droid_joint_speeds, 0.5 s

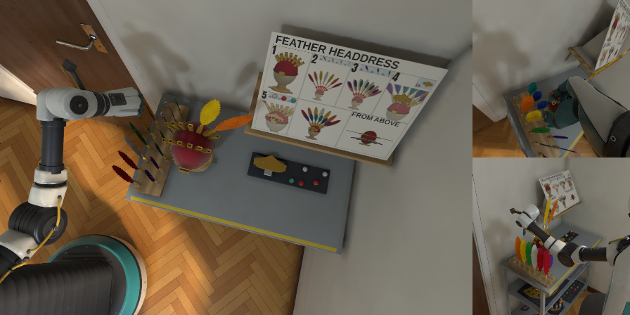R joints 50 20 65 -12 -87 59, 619 -480 344, 20 9 -98, 35 -94 -1, 12, tips 15 28 124, 15 66 125, 6 44 74, -10 40 66, -21 39 60. Torso joints 449. Base. Camera 207 -776 1171, 28 -2 -96, -2 -100 1

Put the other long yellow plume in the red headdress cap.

[-0.12, -0.08, -0.04, -0.21, 0.14, 0.19, 0.88, 0.000, 0.000, 0.000, 0.000, 0.000, 0.000, 0.000, 0.000, 0.000, 0.000, 0.000, 0.000, 0.000, 0.000, 0.000, 0.000, 0.000, 0.000, 0.000]
